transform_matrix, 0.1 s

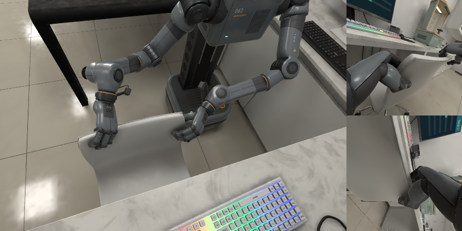R 411 -657 744, 26 -60 -76, 97 17 19, 23, tips 13 23 123, 25 63 125, 6 62 124, -14 59 121. L 421 -385 698, -13 -84 -52, -95 26 -17, 24, tips 17 -25 124, 25 -65 124, 6 -65 124, -14 -62 120. Camera 689 -555 1353, -44 24 -87, 31 94 11
right matrix: -0.016 0.966 0.259 0.411 0.785 0.173 -0.596 -0.657 -0.620 0.194 -0.760 0.744; gripper: 0.023; thumb: 0.013 0.023 0.123; index: 0.025 0.063 0.125; middle: 0.006 0.062 0.124; ring: -0.014 0.059 0.121
left matrix: -0.281 -0.950 -0.134 0.421 -0.469 0.258 -0.845 -0.385 0.837 -0.175 -0.518 0.698; gripper: 0.024; thumb: 0.017 -0.025 0.124; index: 0.025 -0.065 0.124; middle: 0.006 -0.065 0.124; ring: -0.014 -0.062 0.120

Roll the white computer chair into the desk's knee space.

right matrix: -0.018 0.968 0.252 0.426 0.783 0.171 -0.599 -0.665 -0.622 0.186 -0.760 0.745; gripper: 0.008; thumb: 0.015 0.054 0.113; index: 0.023 0.041 0.116; middle: 0.006 0.056 0.122; ring: -0.014 0.056 0.120
left matrix: -0.279 -0.952 -0.125 0.444 -0.472 0.250 -0.845 -0.392 0.836 -0.177 -0.520 0.696; gripper: 0.009; thumb: 0.020 -0.055 0.114; index: 0.025 -0.052 0.120; middle: 0.006 -0.060 0.122; ring: -0.014 -0.059 0.120
